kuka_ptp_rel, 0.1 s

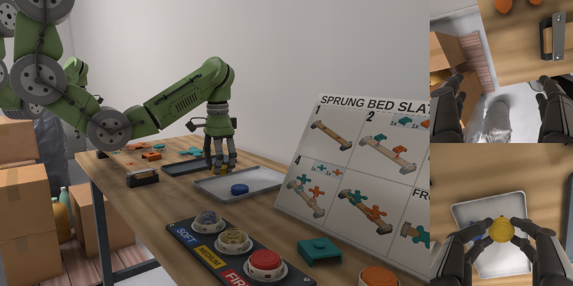R joints 20 -10 45 83 110 160 23, 443 -327 63, 1 0 -100, 40 92 0, 28, tips 19 -22 146, 18 23 147, -18 23 146, -18 -22 146. L joints 32 -27 68 76 111 159 141, 379 379 88, 0 0 -100, -47 -88 0, 126, tips 18 74 147, 18 -74 147, -18 -74 147, -18 74 147. Torso joints 704. Base. Camera -193 -935 347, 69 68 -24, 69 -72 -3

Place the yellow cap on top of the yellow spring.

R: PTP_REL {A1 3.18, A2 -2.86, A3 4.79, A4 -1.88, A5 -0.70, A6 0.87, A7 -2.22}
R: GRIP(12.9)
R: SET_thumb({thumb_x 0.6, thumb_y 1.7, thumb_z -0.5})
R: SET_index({index_x 0.0, index_y -1.9, index_z -0.5})
R: SET_middle({middle_x 0.0, middle_y -1.8, middle_z -0.5})
R: SET_ring({ring_x 0.0, ring_y 1.4, ring_z -0.7})
